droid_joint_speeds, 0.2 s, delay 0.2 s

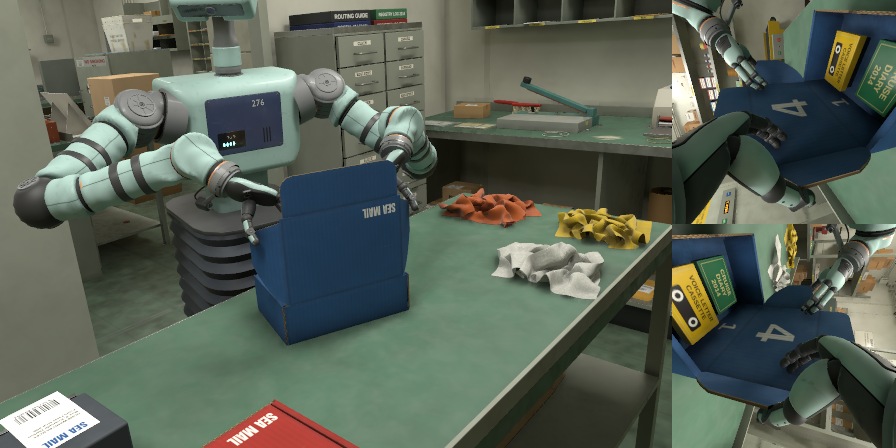R joints 44 59 -37 123 60 -62 -3, 514 -153 195, 70 -13 -71, 26 96 8, 55, tips 11 7 105, 17 74 106, 4 75 105. L joints 44 36 -26 110 74 -73 -30, 544 83 196, 71 -5 -71, -1 100 -8, 64, tips 11 -1 104, 18 -78 105, 4 -77 105. Torso joints 299. Base. Camera 1337 -525 510, -81 49 -32, 53 84 -7

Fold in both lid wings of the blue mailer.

[0.14, -0.39, -0.14, 0.08, -0.22, -0.88, 0.90, 0.27, 0.000, 0.000, 0.000, 0.000, 0.006, 0.002, 0.002, 0.005, -0.001, 0.03, -0.31, -0.12, 0.17, -0.52, -0.56, 0.89, 0.20, 0.000, 0.000, 0.000, 0.000, 0.000, 0.000, 0.000, 0.000, 0.000, 0.002, 0.000, 0.000, 0.00]
